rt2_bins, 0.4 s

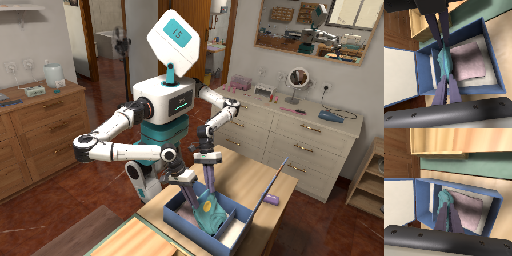R 477 -324 148, 46 12 -88, -89 5 -46, 7. L 484 -209 150, 42 -34 -84, -89 5 -46, 7. Base. Camera 839 -940 924, -47 73 -50, 82 58 6

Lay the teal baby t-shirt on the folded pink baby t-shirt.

0 113 128 114 130 140 128 248 113 128 114 130 141 130 247 128 128 128
